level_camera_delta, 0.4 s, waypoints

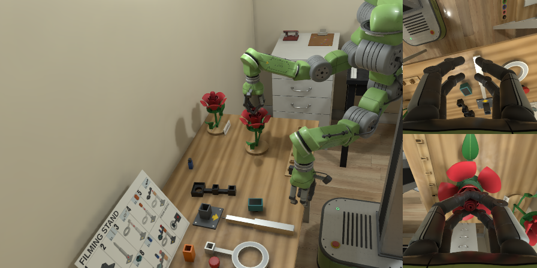R 128 867 1411, 0 100 0, -95 0 32, 0, tips 19 -4 146, 18 6 146, -18 5 146, -18 -5 145. L 227 930 885, 0 100 0, -57 0 -82, 18, tips 18 17 147, 18 -17 146, -18 -17 147, -18 17 147. Base. Camera 1094, -8 56 82, 99 14 0

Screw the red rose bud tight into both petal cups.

R500500500499511500534t499480501i500520500m500520500r500481501 L500500500500500500499t500500500i500500500m500500500r500500500
